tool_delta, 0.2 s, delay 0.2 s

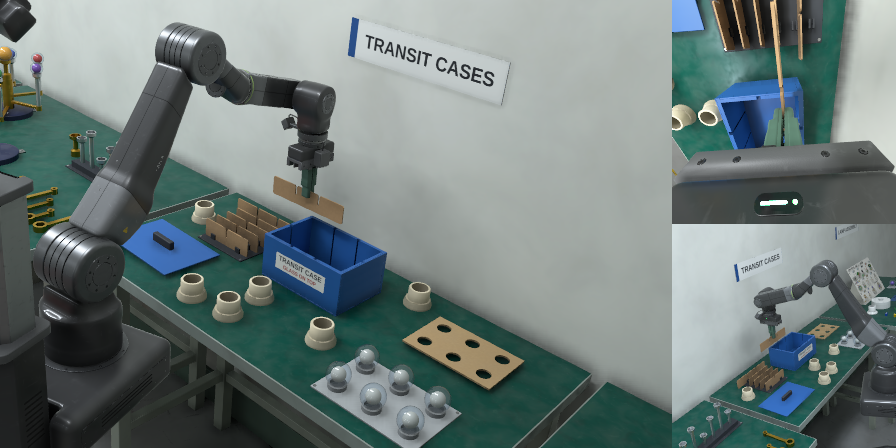R 15 746 1680, 2 100 -1, 67 0 75, 2. Base. Camera 1729, 5 44 90, 99 -11 0

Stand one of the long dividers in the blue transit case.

R416465513500498499498
